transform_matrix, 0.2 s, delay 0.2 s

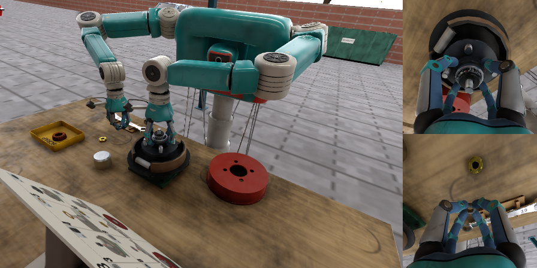R 362 -299 58, 0 0 -100, -96 -27 0, 15, tips 0 -13 122, 14 0 122, 0 15 122, -14 0 122. L 424 -59 124, 0 0 -100, -13 -99 0, 57, tips 0 35 123, 36 0 123, 0 -35 123, -34 0 123. Base. Camera 872 271 488, -78 -33 -53, -44 89 9
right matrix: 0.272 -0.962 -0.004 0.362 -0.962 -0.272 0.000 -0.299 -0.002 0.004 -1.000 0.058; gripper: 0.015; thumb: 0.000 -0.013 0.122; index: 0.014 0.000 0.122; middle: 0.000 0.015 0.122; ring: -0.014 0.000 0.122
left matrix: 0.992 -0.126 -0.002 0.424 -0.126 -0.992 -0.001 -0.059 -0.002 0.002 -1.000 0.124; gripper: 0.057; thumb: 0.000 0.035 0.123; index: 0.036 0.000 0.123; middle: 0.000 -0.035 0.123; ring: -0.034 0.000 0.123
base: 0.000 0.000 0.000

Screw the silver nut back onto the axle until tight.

right matrix: 0.539 -0.843 -0.001 0.377 -0.843 -0.539 0.000 -0.241 0.000 0.001 -1.000 0.131; gripper: 0.001; thumb: 0.000 -0.003 0.117; index: 0.001 0.000 0.115; middle: 0.000 0.000 0.114; ring: 0.001 0.000 0.114
left matrix: 0.937 -0.348 -0.002 0.417 -0.348 -0.937 -0.002 -0.035 -0.001 0.002 -1.000 0.199; gripper: 0.085; thumb: 0.000 0.052 0.123; index: 0.053 0.000 0.123; middle: 0.000 -0.052 0.123; ring: -0.052 0.000 0.123
